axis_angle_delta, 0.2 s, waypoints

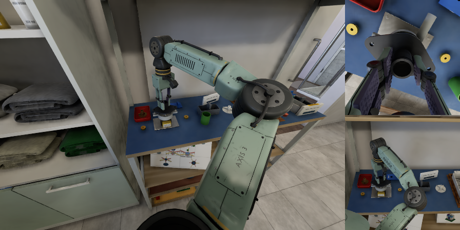R 733 54 129, 0 0 -100, 64 -76 0, 29. Camera 242 2 453, 78 2 -63, 3 -100 0

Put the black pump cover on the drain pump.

position: 0.0 -0.1 -0.5; rotation: -0.07 0.04 1.00 0.2; gripper: 2.1
